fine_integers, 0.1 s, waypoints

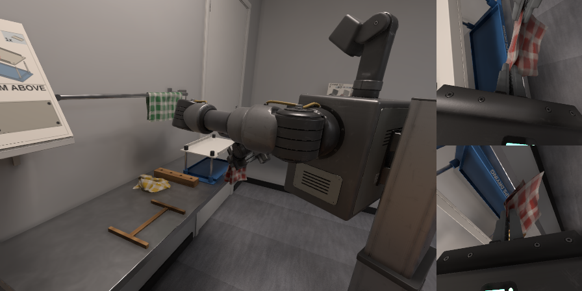R 574 -111 101, 64 38 -67, -72 -3 -70, 4. L 570 -14 100, 66 -34 -67, -72 -2 -70, 3. Base. Camera -193 667 487, 76 -58 -28, -59 -81 7
57357,-11096,10052,-17986,14820,-3466,446,56988,-1402,10036,-17454,19650,-10936,337,0,0,0

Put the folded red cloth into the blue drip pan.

59046,-11435,7802,-17727,13936,-4331,359,57982,-1777,7791,-16620,17769,-11309,363,16,0,0
